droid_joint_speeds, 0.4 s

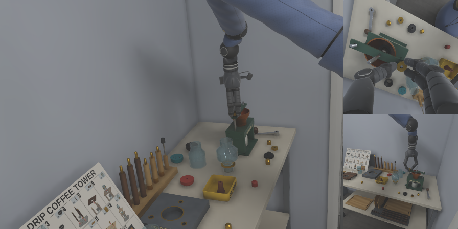R joints 127 22 109 105 48 25 51, 419 -850 988, -1 1 -100, 3 100 1, 17, tips 0 -21 176, 15 17 178, -15 19 178. Torso joints 685. Base. Camera 506 687 1620, 11 -92 -37, -99 -6 -13

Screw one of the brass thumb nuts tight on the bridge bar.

[-0.12, -0.04, -0.09, -0.01, 0.19, -0.04, -0.97, 0.83, 0.000, -0.022, 0.003, 0.000, 0.018, 0.003, 0.000, 0.020, 0.003, -0.001, 0.000, 0.000, 0.000]
